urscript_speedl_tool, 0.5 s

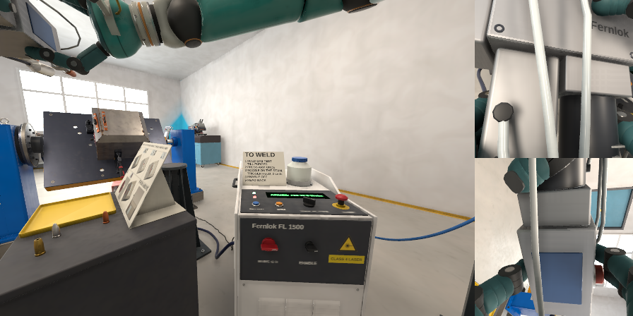R -310 -153 261, -94 22 -27, -21 -97 -6, 59, tips 0 -28 145, 12 42 150, -12 56 146. L -305 -134 173, 2 82 57, 86 -31 41, 71, tips 0 51 144, 12 -39 146, -12 -36 145. Base. Head -20 8. Camera 945, 0 14 99, 100 0 0

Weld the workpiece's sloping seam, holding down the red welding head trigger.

speedl(in_tool([0.000, -0.001, 0.001, 0.00, 0.00, 0.00]), a=5) # right
rq_move(53) # right
set_thumb([0.000, -0.083, 0.003]) # right
set_index([0.000, 0.065, 0.000]) # right
set_middle([0.000, -0.001, 0.002]) # right
speedl(in_tool([0.000, 0.000, 0.000, -0.01, 0.00, 0.00]), a=5) # left
rq_move(141) # left
set_thumb([0.000, 0.000, 0.000]) # left
set_index([0.000, 0.000, 0.000]) # left
set_middle([0.000, 0.000, 0.000]) # left
set_base([0.000, 0.000, 0.000])
set_head([0.00, 0.00])
